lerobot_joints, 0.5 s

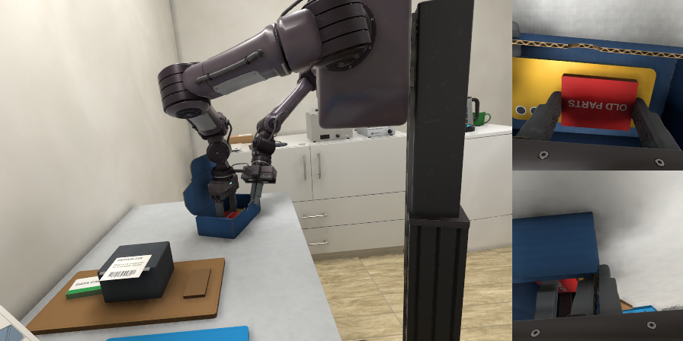R joints 76 55 -117 108 -26 9 46, 389 -90 870, 0 64 -77, -100 0 0, 3. L joints 78 7 -107 77 -70 -8 160, 451 -13 852, 0 0 -100, 0 100 0, 72. Torso joints 807. Base. Camera -4 777 1227, 39 -89 -26, -92 -37 -10
{"right_j1.pos": 76.3, "right_j2.pos": 55.3, "right_j3.pos": -116.7, "right_j4.pos": 108.1, "right_j5.pos": -26.2, "right_j6.pos": 8.9, "right_j7.pos": 46.2, "right_grip.pos": 2, "left_j1.pos": 77.6, "left_j2.pos": 6.8, "left_j3.pos": -106.5, "left_j4.pos": 76.9, "left_j5.pos": -69.7, "left_j6.pos": -8.0, "left_j7.pos": 160.4, "left_grip.pos": 65, "t1.pos": 806.6, "forward.pos": 0.0, "left.pos": 0.0, "turn_left.pos": 0.0}

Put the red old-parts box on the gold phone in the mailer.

{"right_j1.pos": 76.2, "right_j2.pos": 55.3, "right_j3.pos": -116.7, "right_j4.pos": 107.9, "right_j5.pos": -26.0, "right_j6.pos": 9.1, "right_j7.pos": 46.1, "right_grip.pos": 0, "left_j1.pos": 76.8, "left_j2.pos": 6.5, "left_j3.pos": -106.8, "left_j4.pos": 75.9, "left_j5.pos": -69.1, "left_j6.pos": -8.3, "left_j7.pos": 160.3, "left_grip.pos": 80, "t1.pos": 806.5, "forward.pos": 0.0, "left.pos": 0.0, "turn_left.pos": 0.0}
